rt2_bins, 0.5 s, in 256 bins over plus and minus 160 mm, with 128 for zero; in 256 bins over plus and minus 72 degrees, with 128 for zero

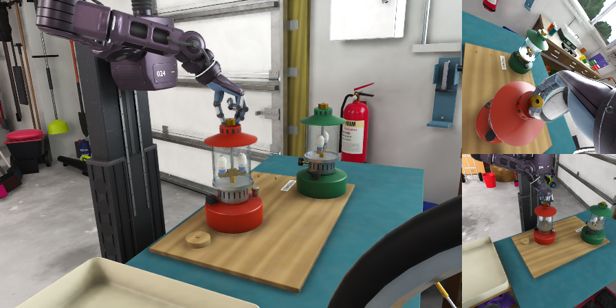R 443 -176 1110, -1 -1 -100, 71 70 -1, 20, tips 12 23 104, 20 55 106, 5 55 105, -8 33 52, -18 33 47. Base. Camera 870 -968 1281, -46 84 -28, 88 47 -4

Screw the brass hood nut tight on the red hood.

0 129 128 128 128 127 39 240 128 128 128 128 128 128 128 128 128 128 128 126 128 128 126 128 128 128
